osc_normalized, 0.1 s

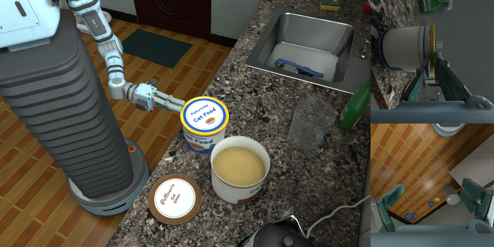R 553 -212 1126, 0 0 -100, 0 100 0, 120. L 387 426 1046, 64 76 -7, 6 4 100, 9. Camera 976 303 1713, -60 15 -78, 30 95 -6

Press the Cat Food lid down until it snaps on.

[0.000, 0.000, 0.000, 0.000, 0.000, 0.000, -1.00, 0.001, 0.000, 0.017, 0.000, 0.000, 0.000, 1.00]
